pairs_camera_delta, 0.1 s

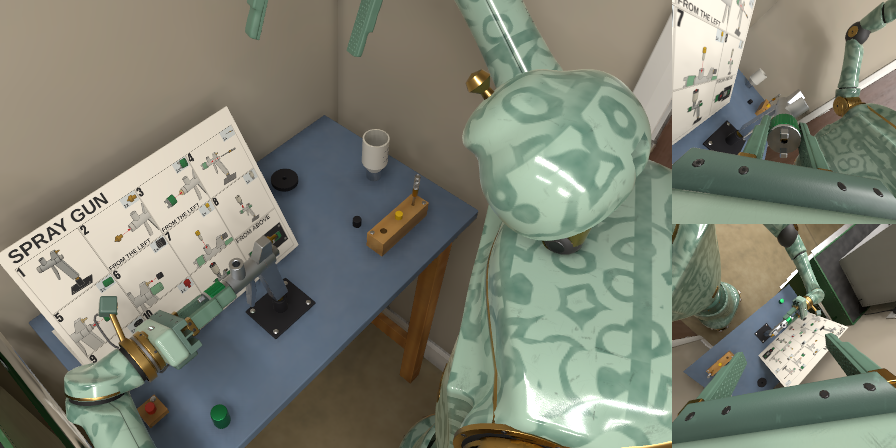R -29 -200 613, -28 83 49, -87 0 -50, 110. L -172 105 860, 69 -56 46, 55 -1 -83, 37. Base. Camera 905, 0 -63 -78

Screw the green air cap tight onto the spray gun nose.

R: position x=+0 y=+0 z=+0 | L: position x=+0 y=+1 z=+0 rotation rx=+13.0 ry=-10.5 rz=+8.4 grip=-10 | base forward=+0 left=+0 turn_left=+0.0
